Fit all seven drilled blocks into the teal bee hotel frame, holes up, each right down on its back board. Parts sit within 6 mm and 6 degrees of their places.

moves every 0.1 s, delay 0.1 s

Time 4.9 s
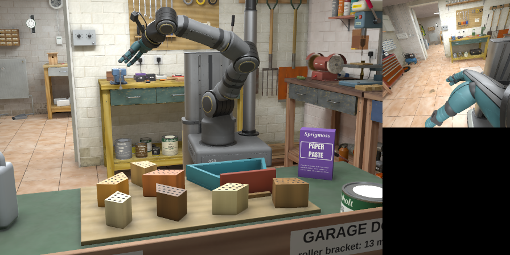C513 R448517585423564497506511599081t513490603i518589604m503590605e548516594

hold
R500497500
R500490500e500491500
R499481500e499482500
R499473500e499475500
R499471499e499473500
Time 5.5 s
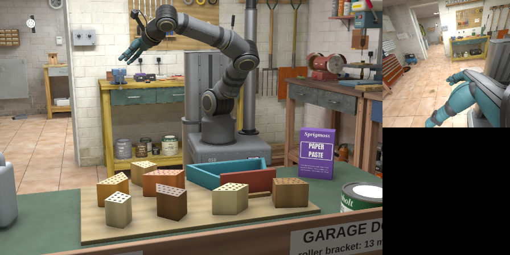C513 R448513585423564497506511599081t513490603i518589604m503590605e547511594

R500475499e501473500
R500483499e502480500
hold
hold
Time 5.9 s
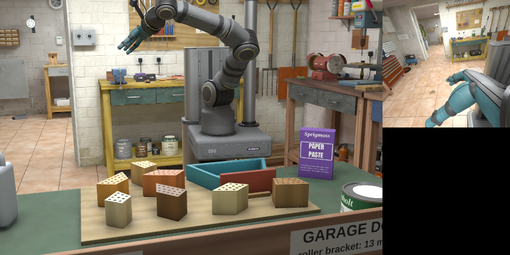C513 R448506585423564497506511599081t513490603i518589604m503590605e548504594

hold
hold
B501502503
B506510514
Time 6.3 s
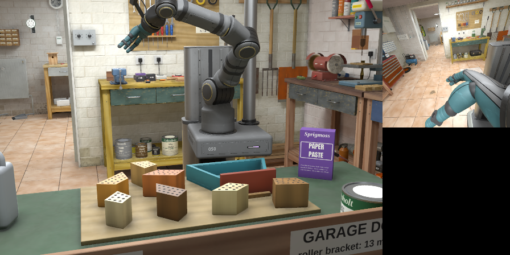C513 R448505585423564497505511599081t513490603i518589604m503590605e548504594

B513522531
B518531543
B517530542
B512521529
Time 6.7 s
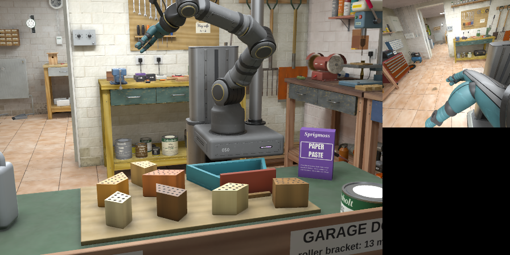C513 R468505571424564489495511599081t513490603i518589604m503590605e566504592

hold
hold
hold
hold
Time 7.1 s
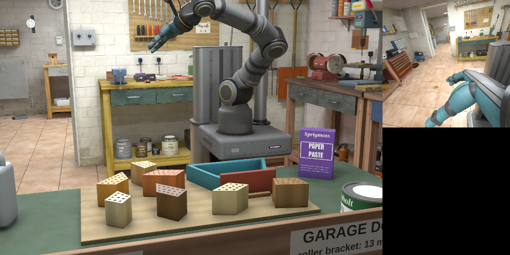C513 R471505570424564487493511599081t513490603i518589604m503590605e569504592

hold
hold
hold
R499501499
R495505498504497498500
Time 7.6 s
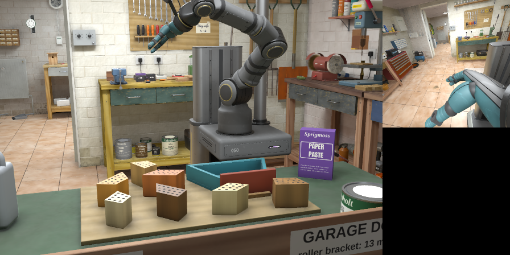C513 R471505570424564487493511599081t513490603i518589604m503590605e569504592

R487515496511491494500
R477529492520482488500
R469545488530473481500
R465561483539463476500
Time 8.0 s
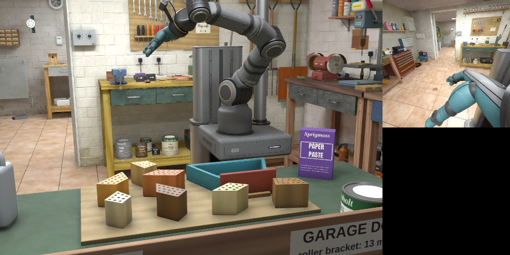C513 R466513568434574489477494597081t513490603i518589604m503590605e566503592

R467574478546453471500e474488502
R474583473550444469500e472486505
R485587469552437468500e472485507
R499586465551431470500e473486509
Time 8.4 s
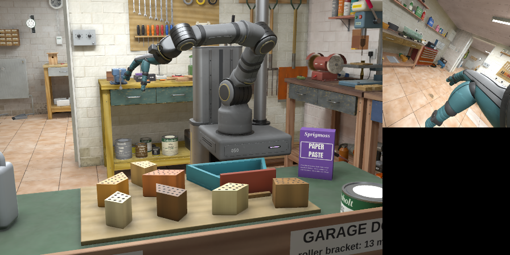C513 R457540561465594507424468556081t513490603i518589604m503590605e558499592

R512580462547428473500e475486511
R523569460542429478500e478487513
R529556462535434483500e481488513
R530542466527443489500e485490512
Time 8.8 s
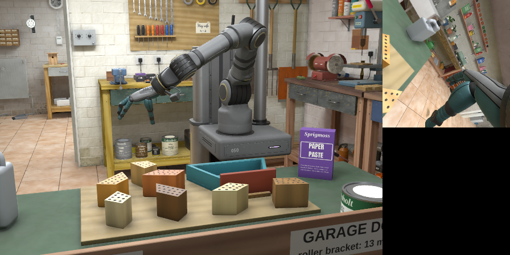C513 R462563550476591533405485472081t513490603i518589604m503590605e550495595

R527529473519455493500
R520517481512470496500
R511508490506484498500
hold
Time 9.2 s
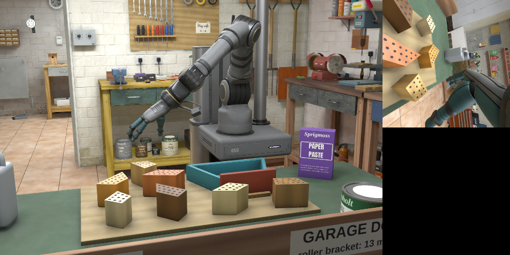C513 R469571543467586538424499435081t513490603i518589604m503590605e548494598

hold
hold
hold
R502507498t500505501i500495501m500494500
R505516497i500490501m500490500
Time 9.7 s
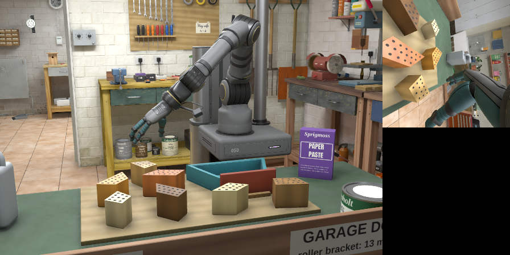C513 R469571542466587537425500433081t513491604i518588605m503588605e548494598

R508526496t500507501i500494501m500495500
R509531495500501499500t500506500i500496500m500495500
R508530496t500508501i500497500m500498500
R506525497t500501500i500499500
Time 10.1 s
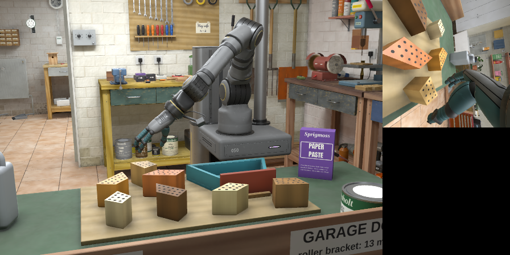C513 R472580541467587538425500434068t513499605i518579606m503581605e550497593

R503518498t500506500i500497500m500498500
R502512499t500499500i500501500m500499500
R501508499
R500505500
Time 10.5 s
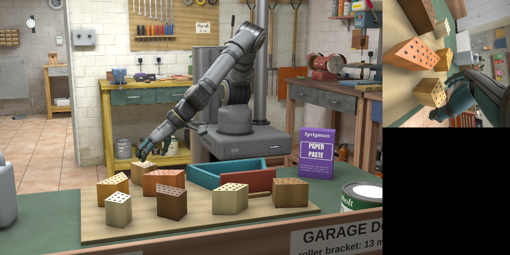C513 R473585541468587538425500434066t513501605i518579606m504579605e551500590

R500503500
hold
hold
hold
R493500499
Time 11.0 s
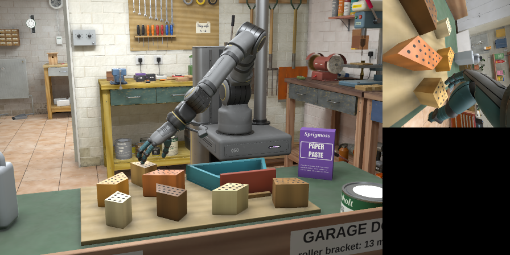C513 R473586541468587538425500434068t513499605i518579606m504579605e551500589

R486501499500499501500
R483502499
R485502500500498501500
R489501500
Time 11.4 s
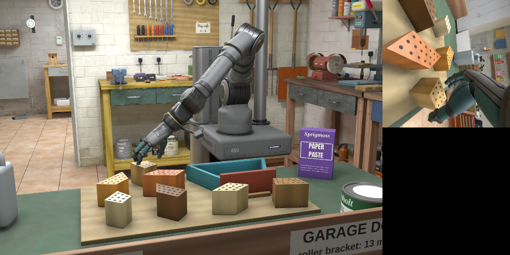C513 R469587541467586537425500433068t513499605i518579606m504579605e549501588

R493500500
hold
R498500500
hold
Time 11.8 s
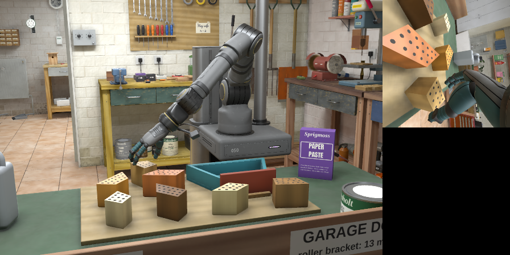C513 R467587541466586537426500433068t513499605i518579606m504579605e548501587

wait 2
R499505500t500503500i500496500m500495500
R499510500500500499500
R499515500m500495500
R500516500t500503500i500496500m500495500
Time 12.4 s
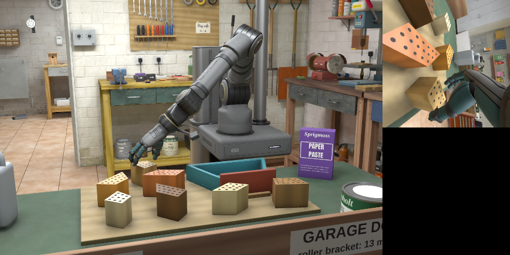C513 R466589541466587537426500433061t513502605i518576606m504575605e548503586

R500514500i500496500m500495500
R500510500t500503500i500496500m500495500
Ri500496500m500495500
Rt500503500i500496500m500495500
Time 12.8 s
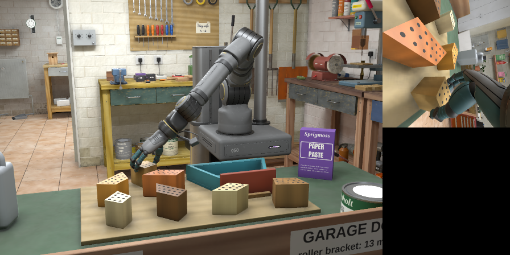C513 R466593541467587537426500433054t513505605i518572606m504569605e548505584

R500501500i500496500m500495500
Rt500503500i500496500m500495500
Ri500495500m500500499
Rt500498500i500495500m500501500
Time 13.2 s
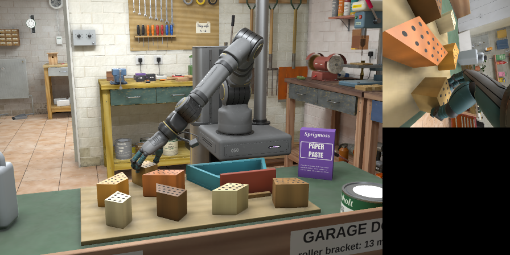C513 R466594541467587537426500433047t513507605i518567606m504565606e548505584

Ri500498500
Rt500507499i500496499m500496499
Rt501516499i500491498m500493499
Rt501522497i500487497m500492498
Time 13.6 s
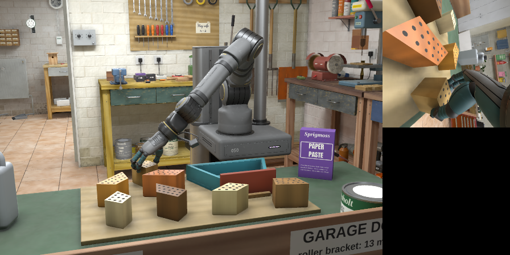C513 R466594541467587537426500433044t513507605i518564605m504564605e548505584

R500498500
R500495500t501522497i499486497m500492498
R500487500t501521497
R500477500
R500462499
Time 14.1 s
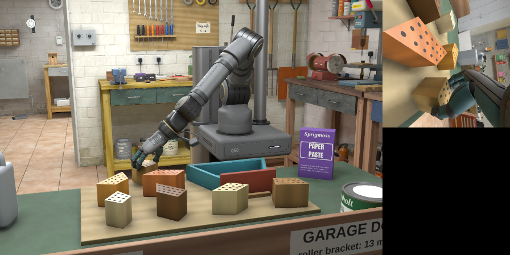C513 R466592541467587537426500433044t513508605i517564605m503564605e548503586

R501450500500501500500
R507445501500505500500
R515449503500511500500
R523464504500517500500
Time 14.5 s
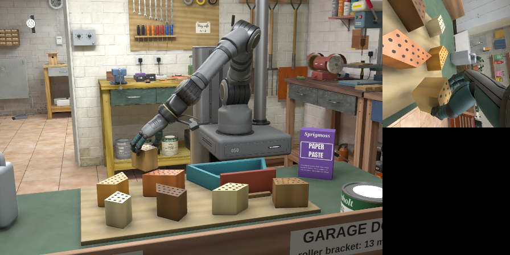C513 R468576541468587538424500435044t513508605i517564605m503564605e547496594

R529479504500521500500
R532491504501524500500
R533496505501525500500
R533499505501525500500
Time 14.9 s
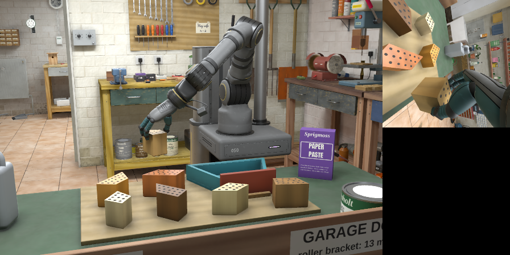C513 R477569543477587544411500454044t513508605i517564605m503564605e551496595

R533500506500525500500
R533500506500524500500
R532500506500524500500
R532500506501524500500
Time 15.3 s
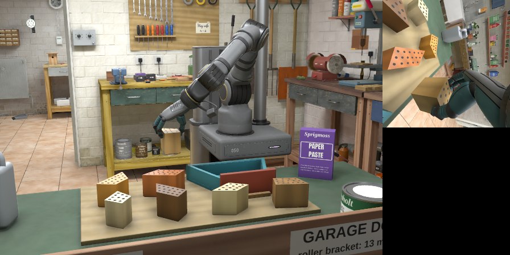C513 R488569545490587548402500480044t513508605i517564605m503564605e555498592

R532499505501525500500t499521497i500486497
R533499505501525500500
R532499506500525500500
R532500507500524500500
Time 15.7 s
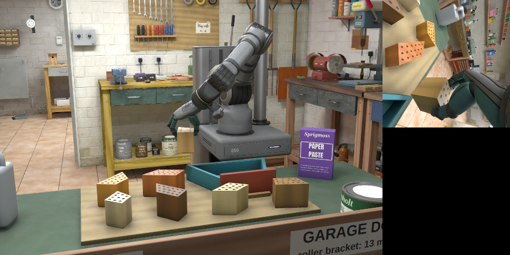C513 R499569547504587550400500508044t512508605i517564605m503564605e558502589

R532500507500524499500
R532499507500525499500
R532499507501525499500
R532499507501525500500
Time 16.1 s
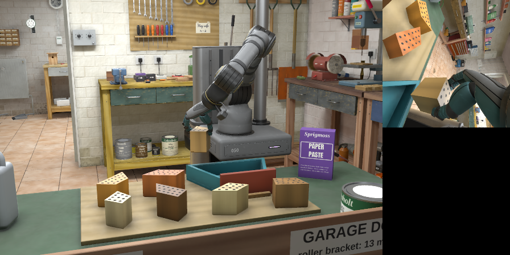C513 R511569549518587546407500535044t512508605i517563605m503564605e559503588

R532500507501524500500
R532499507500524500500
R532499507500524500500t502521497
R532499507500525499500
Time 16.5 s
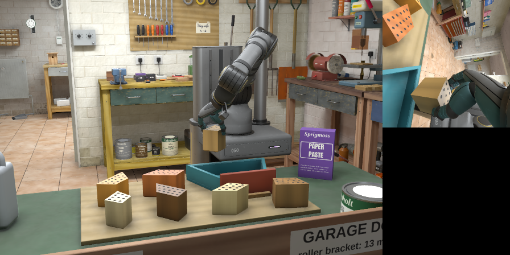C513 R522569551530587540420500560044t512508605i517563605m503564605e560504587

R532499507501525499500
R533499507501525499500
R533499508501524500500
R533499508500524500500
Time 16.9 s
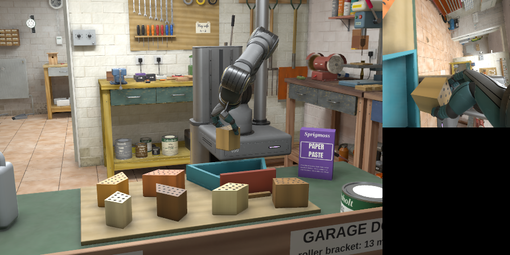C513 R533569553540587530440500580044t512508605i517563605m503564605e562504588

R532500508500524500500
R530505507500523499500
R527512506500521499500
R520518504500516499500
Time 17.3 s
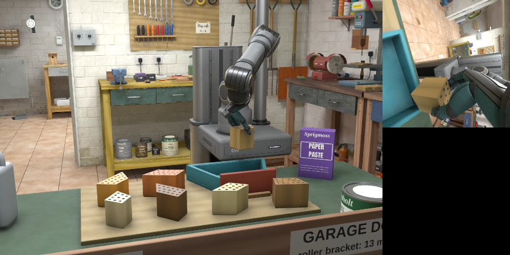C513 R544570555546587519463500593044t512508605i517563605m503564605e563502591

R512522503
R506520501
R502516501500502500500
R500511500
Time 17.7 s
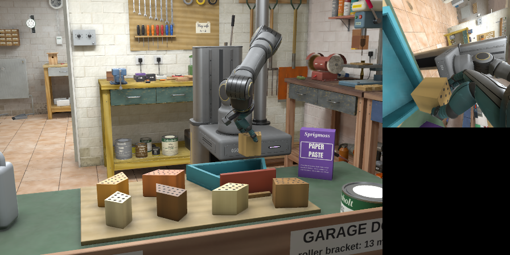C513 R548577556549586513473500596044t512508605i517563605m503564605e564504590

R499507500
hold
hold
hold
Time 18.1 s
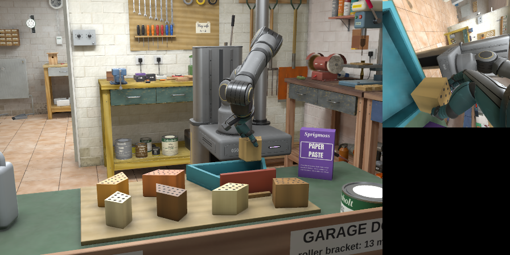C513 R548579556549586513474500597044t512508605i517563605m503564605e564504589

hold
R500500500500499500500
R500501501
R500503501500498500500
R500505501
R500507500
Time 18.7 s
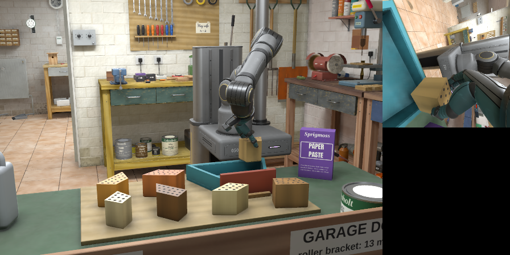C513 R548580556548586514473500596044t512508605i517563605m503564605e565504589

R500507500
R499507500
R499507500
R499507500
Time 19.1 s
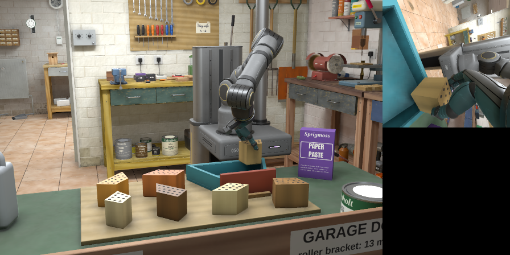C513 R548582556548587514472500596044t512508605i517563605m503564605e565505588

R500507500
R500507500
R500507500
R499507500
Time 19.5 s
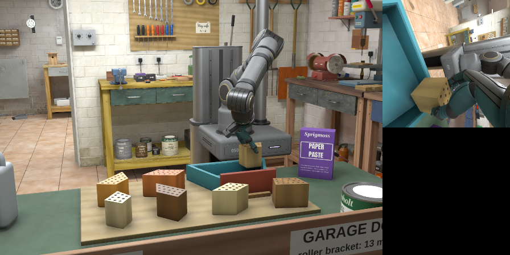C513 R548585556548586514472500596044t512507605i517563605m503564605e565506587

R499507500
R499507500
R500507500
R500507500
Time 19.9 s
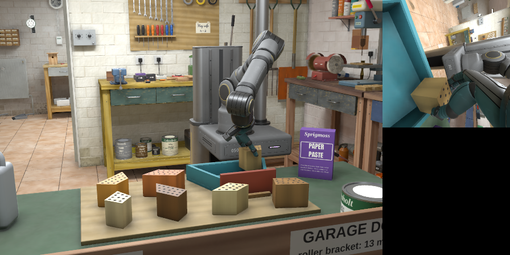C513 R548587556548587514472500596044t512507605i517563605m503564605e565508586

R500507500
R500507501
R500507501
R501507501
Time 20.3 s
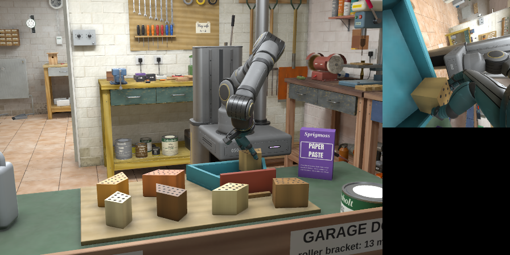C513 R548590556548587514472500596044t512507605i517563605m503563605e566509586

R500507501
R500507501
R499506501
R500499500
